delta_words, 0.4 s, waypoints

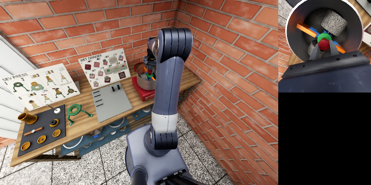R 92 520 589, 0 100 0, -97 1 26, 33. Base. Camera 757, 0 81 58, 100 0 0

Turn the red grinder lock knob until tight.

R up 1 cw 29 close 33 B500500500
